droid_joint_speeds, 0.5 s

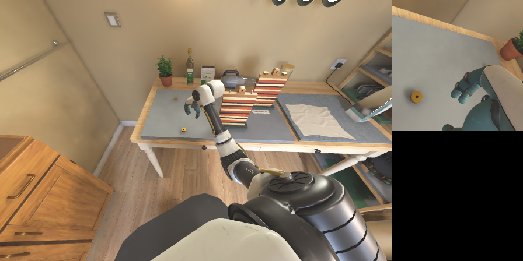R joints 30 18 101 30 -93 -14, 552 -286 155, 0 -1 -100, 93 37 0, 40, tips 15 19 124, 24 74 125, 7 74 125, -10 40 66, -22 40 60. Torso joints 340. Base. Head -29 49. Camera 80 -42 666, 55 -31 -78, -48 -88 2

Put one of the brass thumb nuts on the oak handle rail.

[-0.04, -0.28, -0.31, -0.15, 0.26, -0.37, 0.58, 0.000, 0.000, 0.000, 0.000, 0.000, 0.000, 0.000, 0.000, 0.000, 0.000, 0.000, 0.000, 0.000, 0.000, 0.000, 0.000, 0.000, 0.000, 0.000, 0.00, 0.00]
